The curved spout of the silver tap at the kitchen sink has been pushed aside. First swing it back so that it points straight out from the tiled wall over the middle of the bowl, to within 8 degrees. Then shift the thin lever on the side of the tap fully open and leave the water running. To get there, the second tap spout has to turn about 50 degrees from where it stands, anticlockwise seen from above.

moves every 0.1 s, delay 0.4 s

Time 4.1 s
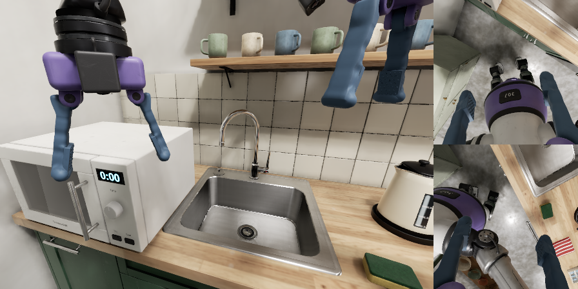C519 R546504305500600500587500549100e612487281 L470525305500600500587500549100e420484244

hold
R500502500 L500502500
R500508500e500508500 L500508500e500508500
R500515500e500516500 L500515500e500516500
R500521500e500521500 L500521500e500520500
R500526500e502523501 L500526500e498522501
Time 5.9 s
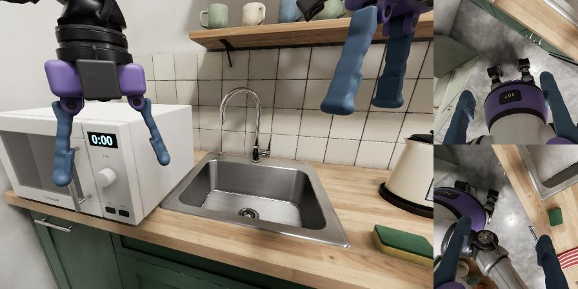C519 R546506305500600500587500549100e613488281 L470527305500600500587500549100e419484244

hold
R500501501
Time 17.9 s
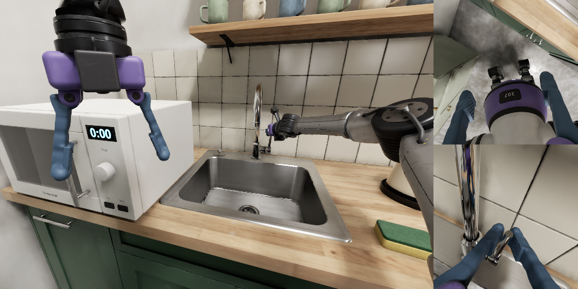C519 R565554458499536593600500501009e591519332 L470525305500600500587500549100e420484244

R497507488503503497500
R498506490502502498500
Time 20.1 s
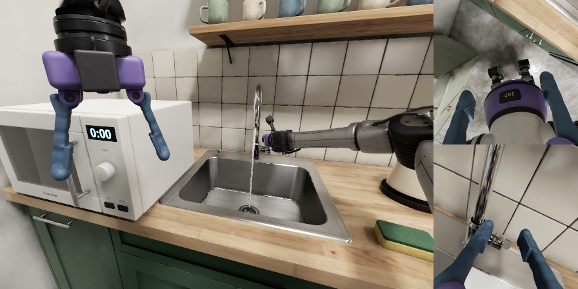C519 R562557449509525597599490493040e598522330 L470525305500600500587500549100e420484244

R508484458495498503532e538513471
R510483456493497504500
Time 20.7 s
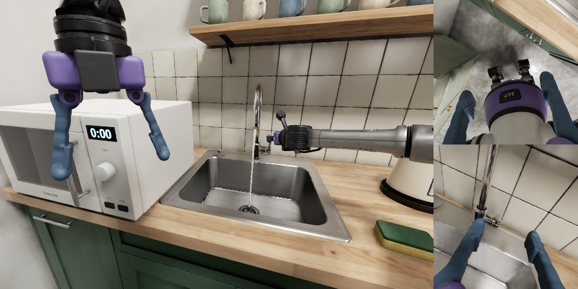C519 R565550427506530595600493496072e615524318 L470525305500600500587500549100e420484244

R508492482498500501500
R505496491
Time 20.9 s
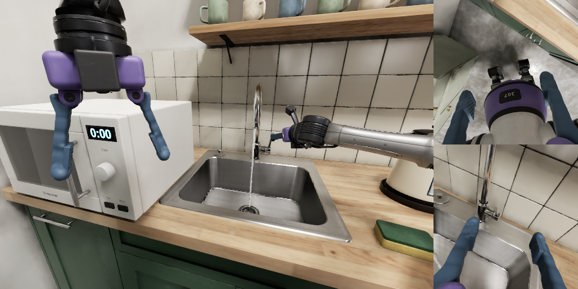C519 R568546417502536593600497499080e623531311 L470525305500600500587500549100e420484244

R502499497
hold
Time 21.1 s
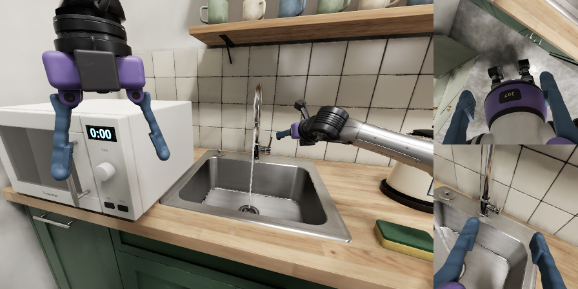C519 R570543410499540592600499502080e628540308 L470525305500600500587500549100e420484244

hold
hold
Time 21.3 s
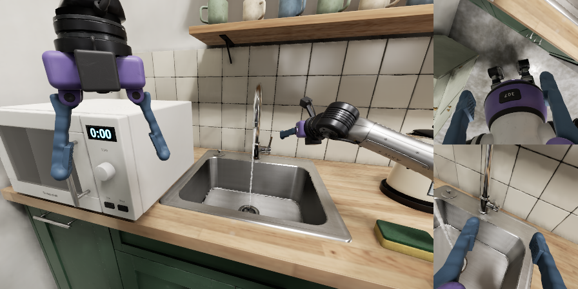C519 R572542406498541591600500502080e629547306 L470525305500600500587500549100e420484244

hold
hold
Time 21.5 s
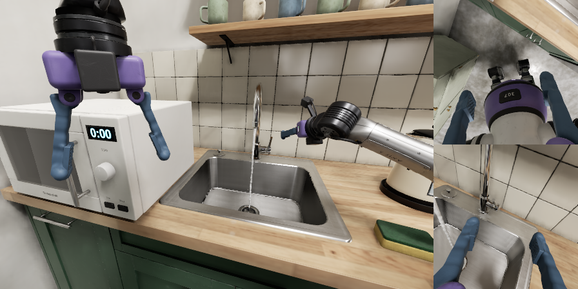C519 R572542406499541591600500502080e629548306 L470525305500600500587500549100e420484244

R500501501
hold
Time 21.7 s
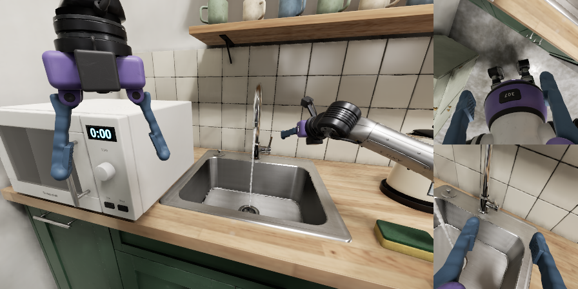C519 R572542406499541591600500501080e629548306 L470525305500600500587500549100e420484244

hold
hold
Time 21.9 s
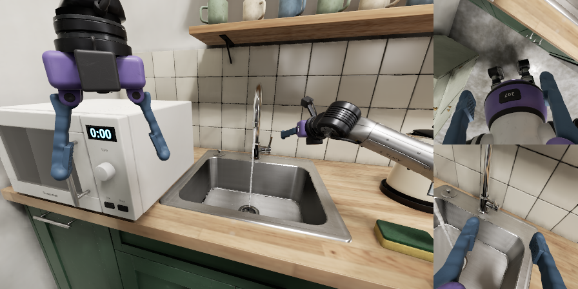C519 R572542406499541591600500501080e629548306 L470525305500600500587500549100e420484244

hold
hold
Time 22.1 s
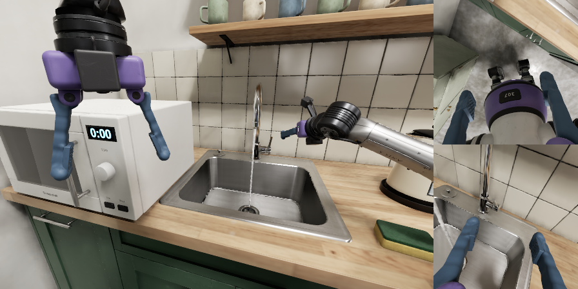C519 R572542406499541591600500501080e629547306 L470525305500600500587500549100e420484244

hold
hold
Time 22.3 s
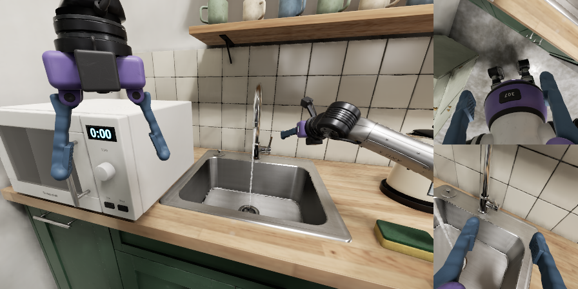C519 R572542406499541591600500501080e629547306 L470525305500600500587500549100e420484244

hold
hold
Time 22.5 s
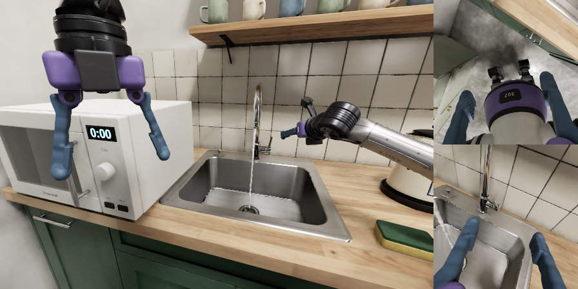C519 R572542406499541591600500501080e629547306 L470525305500600500587500549100e420484244

hold
hold
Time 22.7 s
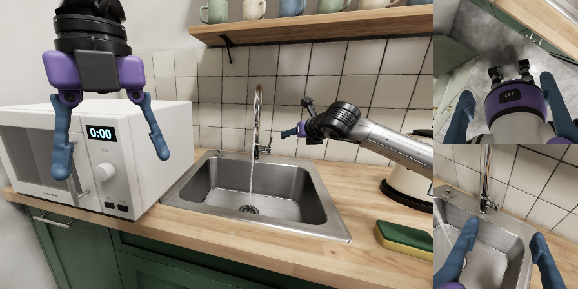C519 R572542406499541591600500501080e629547306 L470525305500600500587500549100e420484244

hold
hold
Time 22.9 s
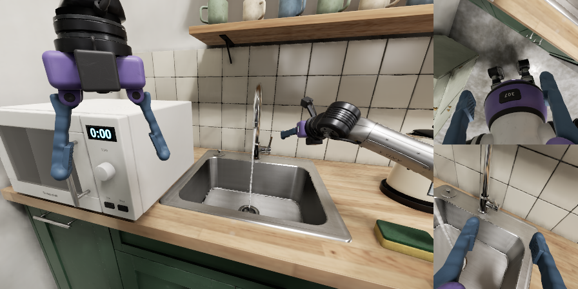C519 R572542406499541591600500501080e629547306 L470525305500600500587500549100e420484244

hold
hold
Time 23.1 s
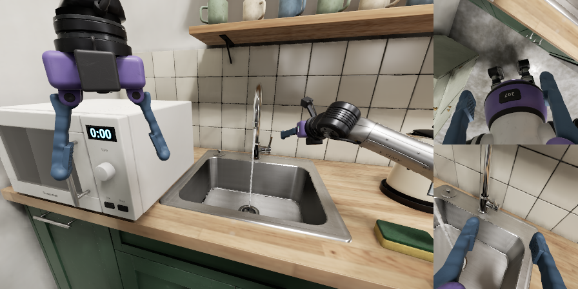C519 R572542406499541591600500501080e629547306 L470525305500600500587500549100e420484244

hold
hold
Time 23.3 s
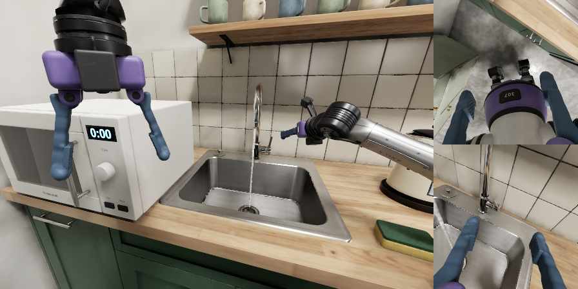C519 R572542406499541591600500501080e629547306 L470525305500600500587500549100e420484244

hold
hold
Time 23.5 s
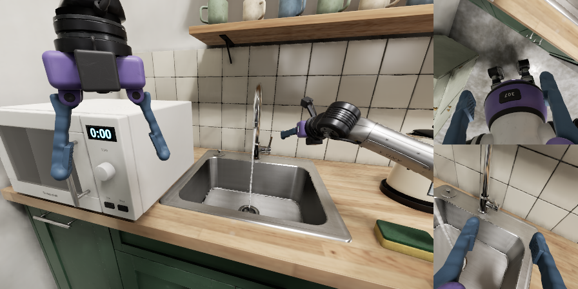C519 R572542406499541591600500501080e629547306 L470525305500600500587500549100e420484244

done
